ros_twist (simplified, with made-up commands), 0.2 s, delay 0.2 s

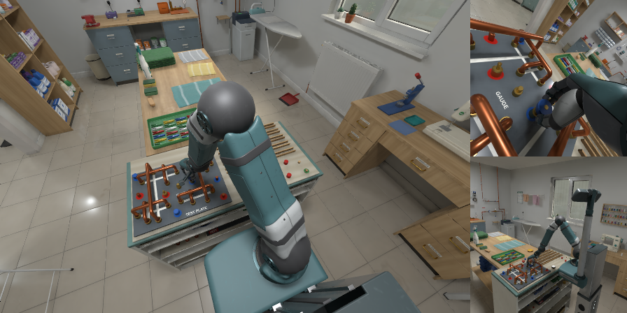R 510 186 82, 0 0 -100, 94 35 0, 31, tips 15 23 124, 24 69 125, 6 69 125. Base. Head -21 51. Camera 11 146 792, 58 -22 -78, -35 -94 0

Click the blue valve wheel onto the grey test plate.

twist: {linear: {x: -0.003, y: -0.004, z: -0.010}, angular: {x: 0.00, y: 0.00, z: 0.00}}
gripper: {position: 0.016}
thumb: {thumb_x: 0.000, thumb_y: 0.000, thumb_z: 0.000}
index: {index_x: 0.000, index_y: 0.000, index_z: 0.000}
middle: {middle_x: 0.000, middle_y: 0.000, middle_z: 0.000}
cmd_vel: {linear: {x: 0.000, y: 0.000}, angular: {z: 0.00}}
head: {pan: 0.00, tilt: 0.00}
